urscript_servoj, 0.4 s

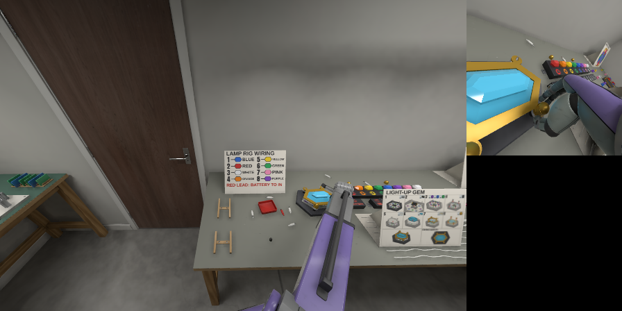R joints 51 84 140 -11 -49 18, 497 -571 937, -2 1 -100, 43 -90 -2, 30, tips 15 25 122, 23 70 123, 6 70 123, -9 31 74, -18 32 67. Torso joints 706. Base. Camera 42 151 1703, 80 -17 -57, -21 -98 0
servoj([0.8884, 1.4647, 0.140, -0.1946, -0.8605, 0.3182])
rq_move(174)
set_thumb([0.015, 0.025, 0.122])
set_index([0.023, 0.070, 0.123])
set_middle([0.006, 0.070, 0.123])
set_ring([-0.009, 0.031, 0.074])
set_little([-0.018, 0.032, 0.067])
set_torso([0.706])
set_base([0.000, 0.000, 0.0000])

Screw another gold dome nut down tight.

servoj([1.0303, 1.4703, 0.176, 0.5098, -1.0440, -0.9520])
set_middle([0.007, 0.070, 0.123])
set_ring([-0.008, 0.031, 0.078])
set_little([-0.018, 0.032, 0.070])
